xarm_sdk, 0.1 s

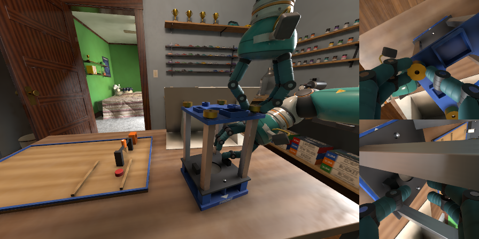R 528 13 98, -23 78 -58, -17 56 81, 22, tips 0 -20 145, 12 19 146, -12 19 146. L 489 -35 239, 0 0 -100, -1 100 0, 17, tips 0 17 144, 12 -17 146, -12 -17 146. Base. Head 19 17. Camera 196 31 284, 90 32 -30, 33 -94 0
right.set_servo_cartesian([527.6, 13.1, 97.7, 125.6, 0.1, -163.4])
right.set_gripper_position(146)
right.move_thumb(0.0, -19.9, 145.4)
right.move_index(11.5, 18.9, 146.5)
right.move_middle(-11.5, 18.9, 146.5)
left.set_servo_cartesian([488.8, -34.9, 239.4, -179.8, 0.2, -179.4])
left.set_gripper_position(112)
left.move_thumb(0.0, 16.6, 144.5)
left.move_index(11.5, -17.1, 145.6)
left.move_middle(-11.5, -17.1, 145.8)
base.move(0.0, 0.0, 0.0)
head.move(19.4, 17.2)

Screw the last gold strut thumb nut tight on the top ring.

right.set_servo_cartesian([527.6, 13.2, 97.2, 125.6, 0.1, -163.4])
right.set_gripper_position(167)
right.move_thumb(0.0, -22.4, 146.1)
right.move_index(11.5, 18.8, 146.2)
right.move_middle(-11.5, 18.8, 146.2)
left.set_servo_cartesian([490.2, -35.5, 239.4, -179.8, 0.2, -206.3])
left.set_gripper_position(11)
left.move_thumb(0.0, -5.3, 133.3)
left.move_index(11.5, 0.8, 138.7)
left.move_middle(-11.5, 0.8, 138.9)
base.move(0.0, 0.1, 0.0)
